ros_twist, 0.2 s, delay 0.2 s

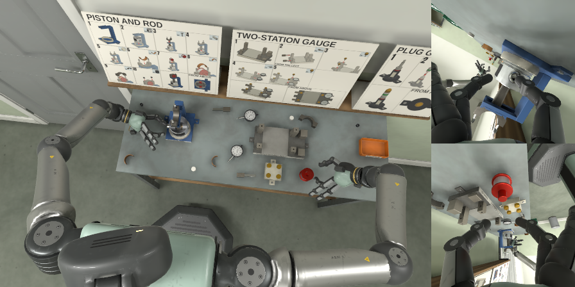R 419 -535 151, 16 56 -81, -96 27 0, 42, tips 0 -31 145, 23 102 129, 0 29 147, -23 103 129. L 551 134 65, -14 -94 -31, 91 0 -41, 38, tips 0 30 145, 23 -103 129, 0 -26 146, -23 -103 129. Base. Camera 165 -146 1307, 27 3 -96, 12 -99 0

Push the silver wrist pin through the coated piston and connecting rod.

right_twist: {linear: {x: -0.001, y: 0.002, z: 0.001}, angular: {x: 0.00, y: 0.00, z: 0.00}}
right_gripper: {position: 0.042}
right_thumb: {thumb_x: 0.000, thumb_y: 0.000, thumb_z: 0.000}
right_index: {index_x: 0.000, index_y: 0.000, index_z: 0.000}
right_middle: {middle_x: 0.000, middle_y: 0.000, middle_z: 0.000}
right_ring: {ring_x: 0.000, ring_y: 0.000, ring_z: 0.000}
left_twist: {linear: {x: -0.002, y: -0.029, z: 0.001}, angular: {x: 0.00, y: 0.00, z: 0.00}}
left_gripper: {position: 0.023}
left_thumb: {thumb_x: 0.000, thumb_y: -0.006, thumb_z: -0.001}
left_index: {index_x: 0.000, index_y: 0.000, index_z: 0.000}
left_middle: {middle_x: 0.000, middle_y: 0.000, middle_z: 0.000}
left_ring: {ring_x: 0.000, ring_y: 0.000, ring_z: 0.000}
cmd_vel: {linear: {x: 0.000, y: 0.000}, angular: {z: 0.00}}
